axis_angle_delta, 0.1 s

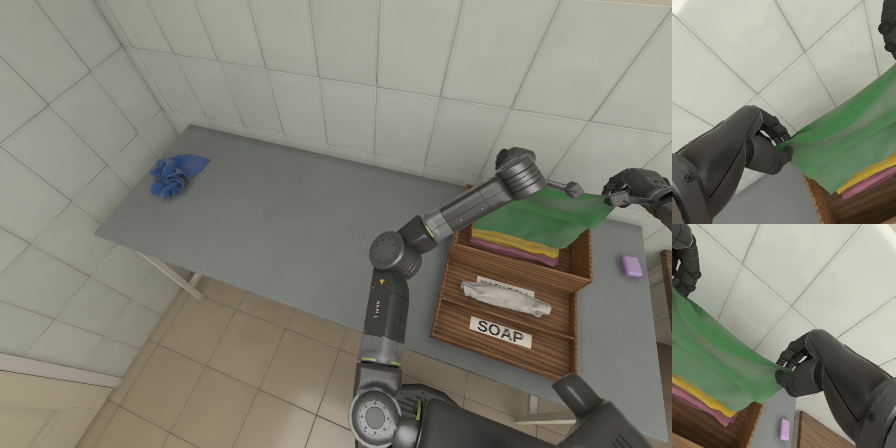R 649 -161 356, 26 4 -96, 96 9 27, 3, tips 16 41 122, 21 60 125, 4 59 125, -12 55 122, -28 57 109. L 660 49 340, 26 -4 -97, -96 8 -26, 7, tips 16 -41 121, 21 -62 125, 4 -63 125, -12 -58 121, -28 -60 109. Base. Camera 8 235 1010, 48 25 -84, 36 -93 -7

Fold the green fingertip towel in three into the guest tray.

right position: 0.1 -0.3 -1.9; rotation: -0.05 1.00 0.05 0.7; gripper: 0.0; thumb: 0.1 1.0 -0.4; index: -0.1 -0.8 -0.3; middle: 0.0 -0.3 -0.1; ring: 0.0 0.1 0.0; little: 0.0 0.0 0.0
left position: 0.8 -0.2 -1.9; rotation: 0.03 0.85 0.53 0.5; gripper: 0.0; thumb: 0.0 -0.8 -0.3; index: 0.0 0.8 -0.3; middle: 0.0 0.3 -0.1; ring: 0.0 0.0 0.0; little: 0.0 0.0 0.0
base: 0.0 0.0 0.0
